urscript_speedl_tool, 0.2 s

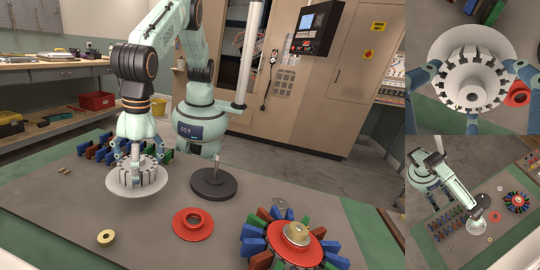R -132 298 442, 1 100 0, 95 0 -31, 92, tips 0 -55 146, 47 27 147, -47 27 147. Base. Camera 1208, 5 40 92, 99 -11 0

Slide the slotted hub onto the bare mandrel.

speedl(in_tool([0.150, 0.180, -0.123, 0.00, 0.00, 0.00]), a=5)
rq_move(116)
set_thumb([0.000, 0.000, 0.000])
set_index([0.000, 0.000, 0.000])
set_middle([0.000, 0.000, 0.000])
set_base([0.000, 0.000, 0.00])
